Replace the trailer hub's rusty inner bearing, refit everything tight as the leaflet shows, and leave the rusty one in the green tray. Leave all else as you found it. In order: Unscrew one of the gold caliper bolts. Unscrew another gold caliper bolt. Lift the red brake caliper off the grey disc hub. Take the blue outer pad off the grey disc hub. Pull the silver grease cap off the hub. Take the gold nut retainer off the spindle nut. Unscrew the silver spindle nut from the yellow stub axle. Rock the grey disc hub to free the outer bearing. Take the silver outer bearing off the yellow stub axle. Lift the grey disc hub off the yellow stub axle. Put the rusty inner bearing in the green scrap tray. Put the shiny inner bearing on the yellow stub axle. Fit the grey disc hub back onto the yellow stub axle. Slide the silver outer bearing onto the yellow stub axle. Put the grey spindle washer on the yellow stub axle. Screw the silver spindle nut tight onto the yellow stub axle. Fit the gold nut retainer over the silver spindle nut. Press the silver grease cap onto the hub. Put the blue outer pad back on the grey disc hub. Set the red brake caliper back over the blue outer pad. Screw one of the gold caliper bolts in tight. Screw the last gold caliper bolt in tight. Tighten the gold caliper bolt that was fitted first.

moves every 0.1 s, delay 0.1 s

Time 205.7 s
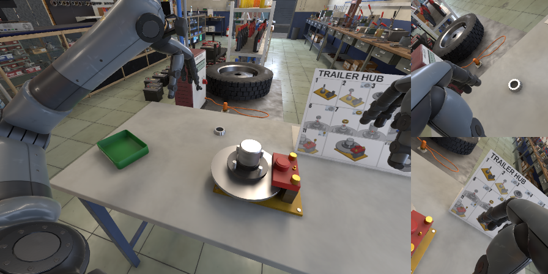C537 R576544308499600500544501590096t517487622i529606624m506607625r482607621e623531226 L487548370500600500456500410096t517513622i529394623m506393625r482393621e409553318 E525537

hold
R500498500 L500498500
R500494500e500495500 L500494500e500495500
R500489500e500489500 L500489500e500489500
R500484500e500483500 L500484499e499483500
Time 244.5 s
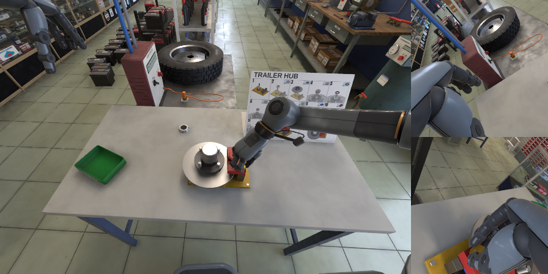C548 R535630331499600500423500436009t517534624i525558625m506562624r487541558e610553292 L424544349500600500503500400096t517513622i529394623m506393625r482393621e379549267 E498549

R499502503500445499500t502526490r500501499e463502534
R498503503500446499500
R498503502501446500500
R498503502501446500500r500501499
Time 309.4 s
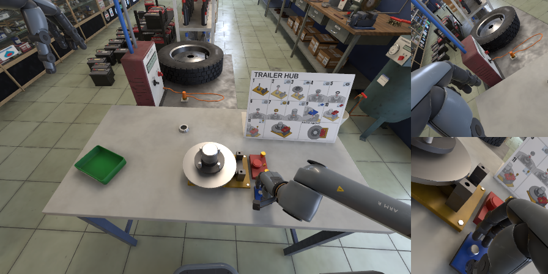C548 R552649316500600500505500600029t516524623i526570625m506570625r487540567e625580242 L424544349500600500503500400096t517513622i529394623m506393625r482393621e379549266 E498549

R499464500
R499457500e506477506
R499458500e504481504
R500469500e501490501
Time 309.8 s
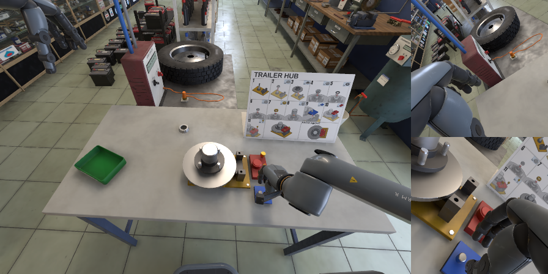C548 R552634316500600500505500600029t516524623i526569625m506570625r487540567e628571244 L424544349500600500503500400096t517513622i529394623m506393625r482393621e379549266 E498549

Re499499499
R500498500
hold
hold
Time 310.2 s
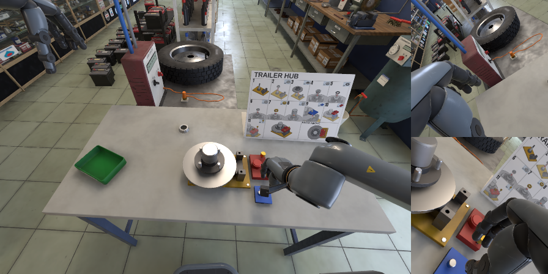C548 R552629316499600500505500600029t516524623i526569625m506570625r487540567e628571244 L424544349500600500503500400096t517513622i529394623m506393625r482393621e379549266 E498549

R500500500
R500498501t500497501i500503500m500503500
R498495502500501499500t500491501i501509500m500508500e500499508
Rt500486500i501514500m500513500
R499498501t500484500i501515500m500515500
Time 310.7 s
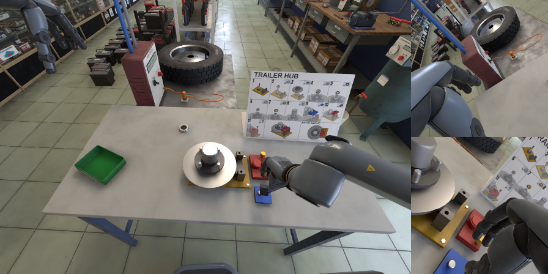C548 R552627317500600500506500600040t516519624i526576625m506575625r487540567e628570246 L424544349500600500503500400096t517513622i529394623m506393625r482393621e379549266 E498549

hold
hold
hold
R492494519500505501500
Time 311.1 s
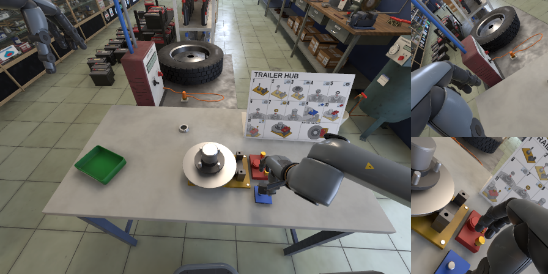C548 R552627317500600500506500600066t516505624i527588625m506588625r487540567e628571246 L424544349500600500503500400096t517513622i529394623m506393625r482393621e379549266 E498549

R481488538500510501500
R472484543500511500500
R466482540500511500500
R459480533500510500500e461511567
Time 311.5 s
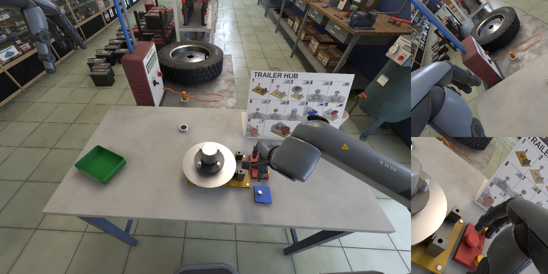C548 R542622331499600499519501598066t516505624i527588625m506588625r487540567e616587269 L424544349500600500503500400096t517513622i529394623m506393625r482393621e379549266 E498549

R455480526500510500500e462488569
R452484519501509500500e462479562
R450490514501507501500e458478553
R449495510500506501500e454476546
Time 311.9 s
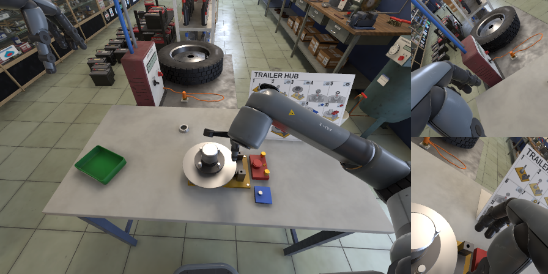C548 R522615341500600499533501595066t516505624i527588625m506588625r487540567e598581296 L424544349500600500503500400096t517513622i529394623m506393625r482393621e379549266 E498549

R453498507500506501500e456477537
R471499503e472486520
R490499501500501500500
hold
